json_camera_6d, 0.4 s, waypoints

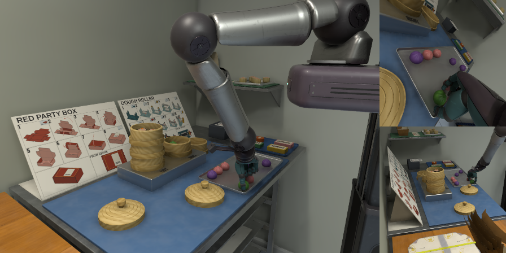R 191 201 943, 11 96 26, 22 -28 93, 28, tips 15 17 124, 15 77 125, 6 44 74, -9 41 66, -22 39 60. Base. Camera 471, 1 -97 -26
{"arm": {"position": [0.191, 0.201, 0.943], "rotation": [-0.968, 0.048, 0.247, 0.224, -0.282, 0.933], "gripper": 0.028, "thumb": [0.015, 0.017, 0.124], "index": [0.015, 0.077, 0.125], "middle": [0.006, 0.044, 0.074], "ring": [-0.009, 0.041, 0.066], "little": [-0.022, 0.039, 0.060]}, "base": [0.000, 0.000, 0.000]}

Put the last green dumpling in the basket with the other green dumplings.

{"arm": {"position": [0.191, 0.201, 0.943], "rotation": [-0.968, 0.048, 0.247, 0.224, -0.283, 0.933], "gripper": 0.020, "thumb": [0.015, 0.021, 0.124], "index": [0.015, 0.072, 0.126], "middle": [0.006, 0.044, 0.074], "ring": [-0.009, 0.041, 0.066], "little": [-0.022, 0.040, 0.059]}, "base": [0.000, 0.000, 0.000]}
